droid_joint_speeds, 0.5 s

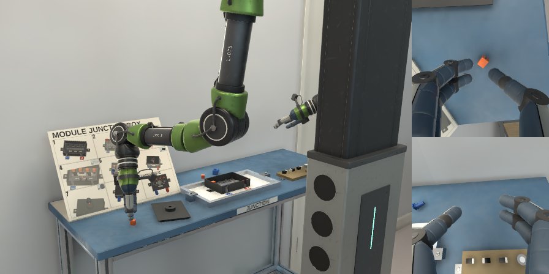R joints 47 -5 98 64 -95 25, 503 -400 1063, 82 3 -58, 3 -100 0, 50, tips 0 -34 145, 12 33 146, -12 33 147. L joints 22 0 83 -22 -104 -50, 400 372 904, 15 -9 -98, -88 44 -17, 21, tips 0 20 145, 12 -18 147, -12 -18 147. Torso joints 845. Base. Camera -689 899 1434, 78 -58 -24, -60 -80 0

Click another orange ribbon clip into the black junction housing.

[0.00, 0.00, 0.00, 0.00, 0.00, 0.00, 0.60, 0.000, 0.000, 0.000, 0.000, 0.000, 0.000, 0.000, 0.000, 0.000, 0.00, 0.02, -0.14, 0.00, 0.12, 0.04, 0.84, 0.000, 0.000, 0.000, 0.000, 0.000, 0.000, 0.000, 0.000, 0.000, 0.000, 0.000, 0.000, 0.000]
